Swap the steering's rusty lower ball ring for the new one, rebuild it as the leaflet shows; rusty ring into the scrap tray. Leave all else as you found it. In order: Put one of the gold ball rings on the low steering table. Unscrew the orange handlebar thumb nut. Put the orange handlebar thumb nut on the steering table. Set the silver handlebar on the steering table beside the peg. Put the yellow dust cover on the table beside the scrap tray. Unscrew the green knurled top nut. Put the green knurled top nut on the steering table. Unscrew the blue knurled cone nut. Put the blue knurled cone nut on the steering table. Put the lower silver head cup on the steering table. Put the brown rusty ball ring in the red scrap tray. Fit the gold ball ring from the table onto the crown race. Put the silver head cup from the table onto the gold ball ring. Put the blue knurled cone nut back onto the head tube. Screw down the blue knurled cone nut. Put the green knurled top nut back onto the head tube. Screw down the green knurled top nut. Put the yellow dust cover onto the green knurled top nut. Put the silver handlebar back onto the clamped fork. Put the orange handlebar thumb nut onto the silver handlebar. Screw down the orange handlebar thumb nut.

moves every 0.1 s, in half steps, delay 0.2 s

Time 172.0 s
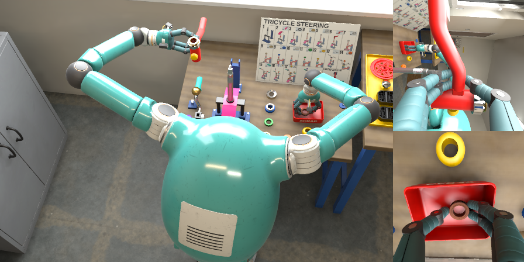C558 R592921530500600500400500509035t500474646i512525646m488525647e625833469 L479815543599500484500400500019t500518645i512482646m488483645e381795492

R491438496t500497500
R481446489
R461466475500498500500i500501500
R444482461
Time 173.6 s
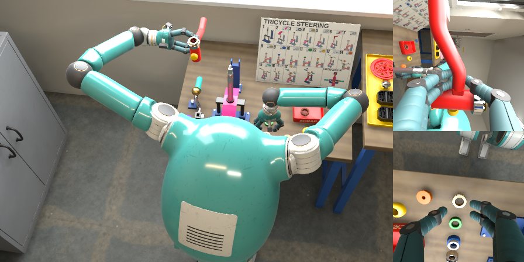C558 R548909500500600500400500502042t500470646i512529647m488529647e617833478 L479815543599500484500400500019t500518645i512482646m488483645e381795492

hold
hold
R500500500
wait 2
R500518503
R500534507
R498538506
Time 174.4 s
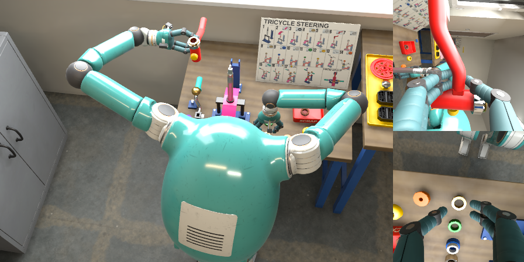C558 R548911500500600500400500502042t500470646i512529647m488529647e617834478 L479815543599500484500400500019t500518645i512482646m488483645e381795492

R500534503
R500528500
R500524500t500505500i500496500m500496500
R500514500500502500500t500506500i500495500m500495500
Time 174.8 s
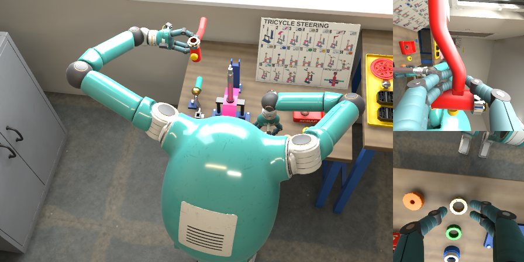C558 R547919502500600500400500502042t500470646i512529647m488529647e615839478 L479815543599500484500400500019t500518645i512482646m488483645e381795492

Rt500506500i500495500m500495500
Rt500505500i500495500m500495500 Li500524488m500521491
R500502500500498500500t500502500i500499500m500499500
Rt500505498i500498499m500498499
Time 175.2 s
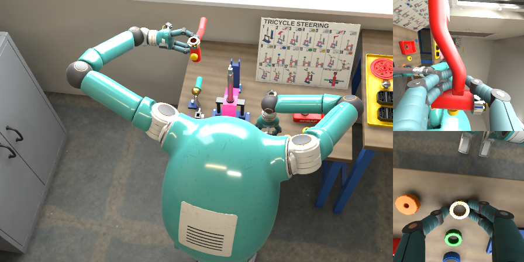C558 R547922502500600500400500503033t500475646i512525647m488525647e615841477 L479815543599500484500400500019t500518645i512482646m488483645e381795492

Rt500508497i500496498m500496498
Rt500510497i500494498m500494498
Rt500508498
hold
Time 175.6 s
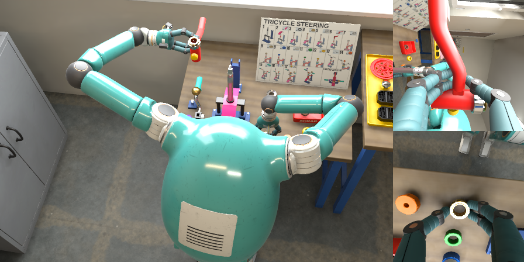C558 R547922502500600500400500502030t500476645i512524646m488524646e615841477 L479815543599500484500400500019t500518645i512482645m488483645e381795493

Ri500493499
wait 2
R500470500e504476505
R500438500
R498412503
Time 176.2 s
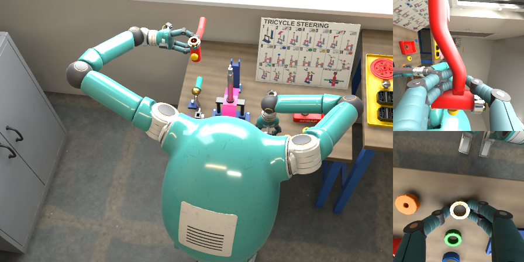C558 R547922502500600500400500502030t500477645i512523646m488523646e615841477 L479815543599500484500400500019t500518645i512482645m488483645e381795493

R494396505
R493390507
R493390507
R493390507e498432510 Lt500475489i500523490m500520492
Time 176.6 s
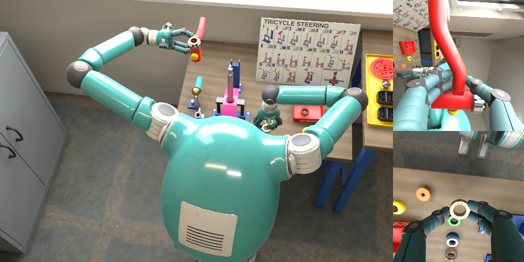C558 R547904502500600500400500502030t500477645i512523646m488523646e617830479 L479815543599500484500400500019t500518645i512482645m488483645e381795493

R493390507e497430508
R493390507
R491390509
R493392507
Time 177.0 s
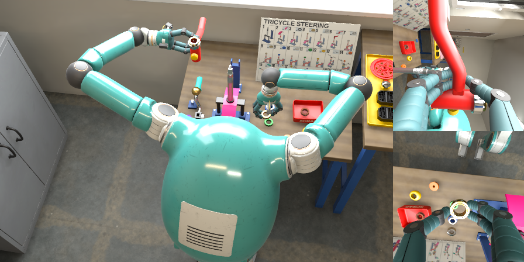C558 R545879504500600500400500502030t500477645i512523646m488523646e617815481 L479815543599500484500400500019t500518645i512482645m488483645e381795493

R493390507
R488392511500502500500
R483394517e473440508 Le501500498
R471402528e460444516
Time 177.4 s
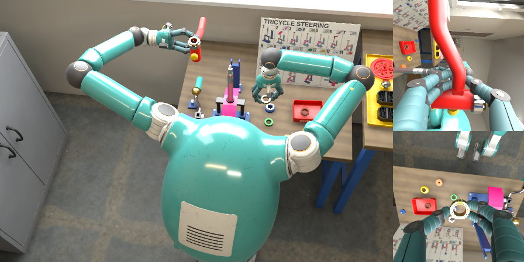C558 R544855505500600500400500501030t500477645i512523646m488523646e615802481 L479815543599500484500400500019t500518645i512482645m488483645e381795493

R457410541e443452526
R446430553e431462532
R438448561e423468534
R429472570
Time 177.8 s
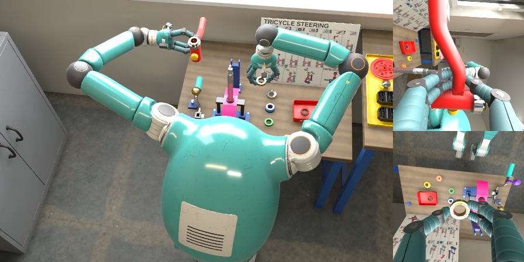C558 R537833511500600500400500502030t500477645i512523646m488523646e606790485 L479815543599500484500400500019t500518645i512482645m488483645e381795492

R426494571
R436504560
R452506547
R477504526
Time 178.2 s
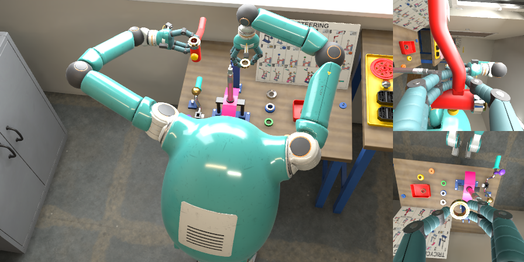C558 R522826525500600499400500502030t500477645i512523646m488523646e587786493 L479815543599500484500400500019t500518645i512482645m488483645e381795493

R494502508
R500500500
hold
hold
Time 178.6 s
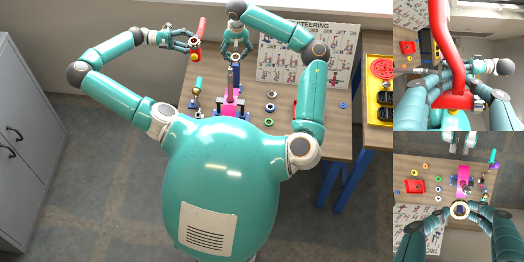C558 R515826532500600500400500502030t500477645i512523646m488523646e578787496 L479815543599500484500400500019t500518645i512482645m488483645e381795493

hold
hold
R487502484
R473504469
R473508472
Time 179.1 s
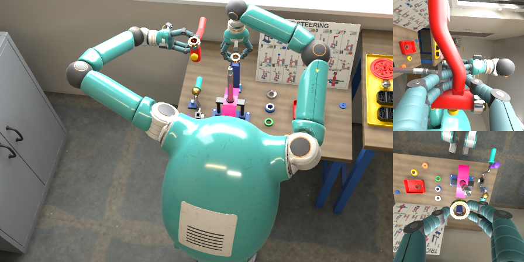C558 R515826532500600500400500502030t500477645i512523646m488523646e579787496 L479815543599500484500400500019t500518645i512482645m488483645e381795493

R483516483
R491528491
R498536496
R501538498e508514503
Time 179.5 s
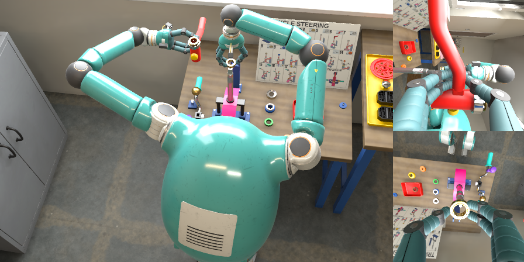C558 R510828526500600500400500502030t500477645i512523646m488523646e577787496 L479815543599500484500400500019t500518645i512482645m488483645e381795493

R500538500
R500538500
R500538500503500500500
R501538498514504498500
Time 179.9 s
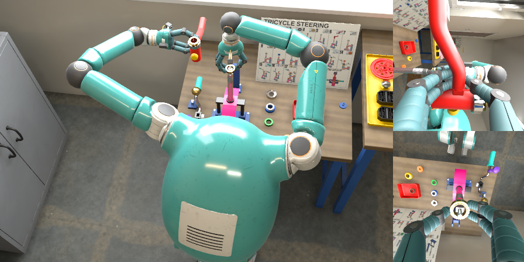C558 R510837526500600500400500502030t500477645i512523646m488523646e578791497 L479815543599500484500400500019t500518645i512482645m488483645e381795493

R501538496527510497500
R499536494538514498500
R497536493546516498500
R497546493541514497500e497500500
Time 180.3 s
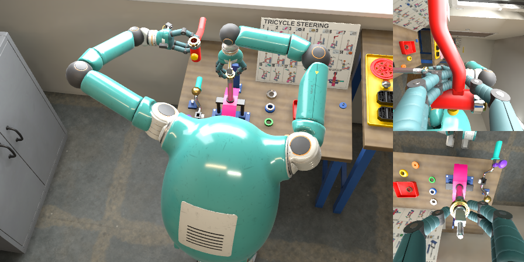C558 R510845526502599511400501506030t500477645i512523646m488523646e581794497 L479815543599500484500400500019t500518645i512482645m488483645e381795493

R498562496528510498500e494512505
R498574499513504499500t500507498i500495498m500496499e493528507
R500582500t500505499i500496499m500497500
R500586500
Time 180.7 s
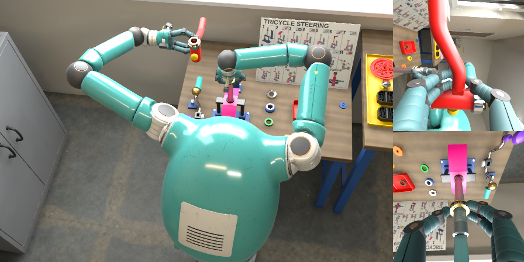C558 R510856526506592538401500516030t500477645i512523646m488523646e581795497 L479815543599500484500400500019t500518645i512482645m488483645e381795492

R500582500
R500568500t500506498
R500554500
R500540500
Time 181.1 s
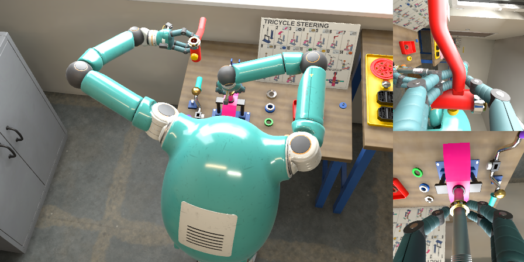C558 R510874526507592540401500517030t500476646i512523646m488524647e580805499 L479815543599500484500400500019t500518645i512482645m488483645e381795493

R500528500
R500514500
hold
hold
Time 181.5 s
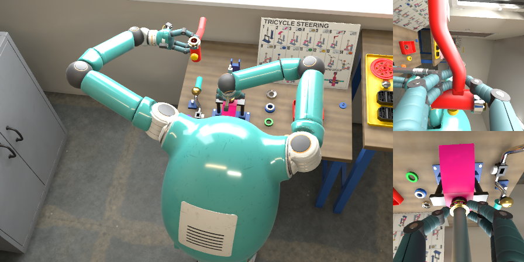C558 R510884526507592540401500517030t500477645i512523646m488524647e579811500 L479815543599500484500400500019t500518645i512482645m488483645e381795493

R502500501501502498500t500503499i500498499m500498499
R502500501502502501500t500499500i500499500m500499500
Rt500498500i500501500m500501500
R500500500500498500500t500497500i500503500m500503500 Lt500475488i500522491
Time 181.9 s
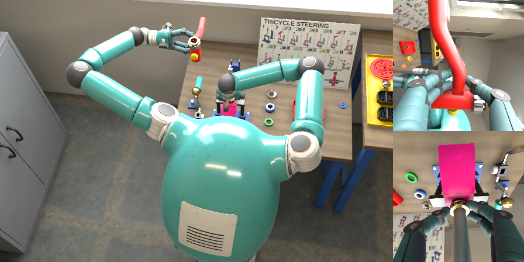C558 R510884526507591540401500517030t500477645i512523646m488524647e579812500 L479815543599500484500400500019t500518645i512482645m488483645e381795493

Rt500497500i500504500m500504500
R500498497t500494500i500506500m500506500
R496490478m500504500
R494482459e494482501
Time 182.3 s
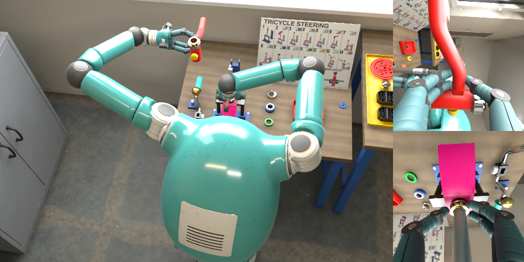C558 R510884526506591540401500517036t500473645i512526646m488527647e579812500 L479815543599500484500400500019t500518645i512482645m488483645e381795493

R500478451
R511478449
R535480454
R557484460
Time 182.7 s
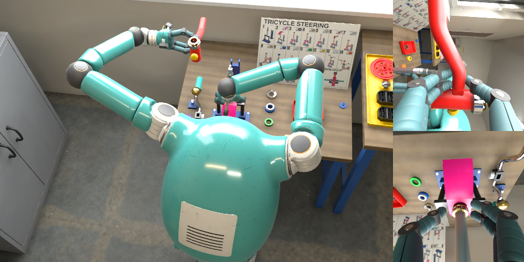C558 R510881518506591540401500516045t500468645i512530646m488531647e579809500 L479815543599500484500400500019t500518645i512482645m488483645e381795492

R572486467498500499500
R574490478496500499500t500497500i500504501m500503500
R566498500493498500500
R559508524490496500500t500497500i500503500
